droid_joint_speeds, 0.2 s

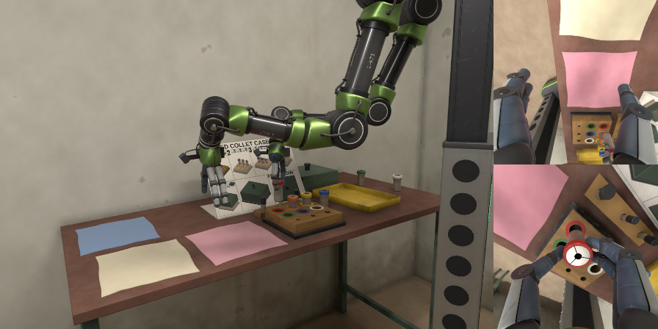R joints -39 18 76 37 -80 109, 448 158 143, 0 -1 -100, 31 -95 0, 27, tips 0 -21 144, 12 23 146, -12 22 146. L joints 43 11 95 38 -93 111, 467 493 192, 0 0 -100, 85 -53 0, 126, tips 0 75 145, 12 -74 147, -12 -74 147. Torso joints 832. Base. Camera -179 1237 474, 56 -80 -20, -82 -57 -4

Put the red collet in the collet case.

[0.00, 0.01, -0.15, 0.02, 0.11, -0.08, 0.91, 0.000, 0.000, 0.000, 0.000, 0.000, 0.000, 0.000, 0.000, 0.000, 0.00, 0.00, 0.00, 0.00, 0.00, 0.00, 0.00, 0.000, 0.000, 0.000, 0.000, 0.000, 0.000, 0.000, 0.000, 0.000, 0.000, 0.000, 0.000, 0.00]
